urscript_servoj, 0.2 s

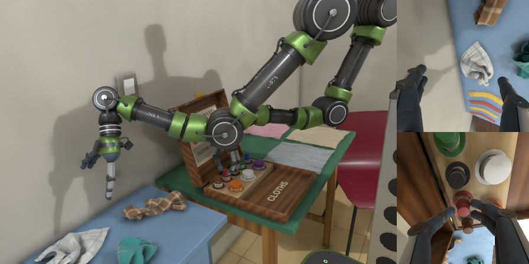R joints -59 20 84 -29 -76 -119, 405 254 852, -2 16 -99, -100 -3 1, 28, tips 0 -23 145, 12 22 147, -12 22 146. L joints 41 37 77 -30 -115 -46, 532 686 973, 33 34 -88, -94 6 -33, 126, tips 0 75 145, 12 -74 147, -12 -74 147. Torso joints 625. Base. Camera -220 948 1357, 69 -63 -34, -70 -71 -10
servoj([-1.0381, 0.3476, 1.4710, -0.5039, -1.3226, -2.0768]) # right
rq_move(199) # right
set_thumb([0.000, -0.023, 0.145]) # right
set_index([0.012, 0.022, 0.147]) # right
set_middle([-0.012, 0.022, 0.146]) # right
servoj([0.7128, 0.6442, 1.3461, -0.5283, -2.0028, -0.8111]) # left
rq_move(0) # left
set_thumb([0.000, 0.075, 0.145]) # left
set_index([0.012, -0.074, 0.147]) # left
set_middle([-0.012, -0.074, 0.147]) # left
set_torso([0.625])
set_base([0.000, 0.000, 0.0000])

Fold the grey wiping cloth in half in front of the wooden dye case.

servoj([-1.0382, 0.3525, 1.5024, -0.4998, -1.3537, -2.0945]) # right
rq_move(198) # right
set_thumb([0.000, -0.024, 0.145]) # right
set_index([0.012, 0.023, 0.147]) # right
set_middle([-0.012, 0.021, 0.146]) # right
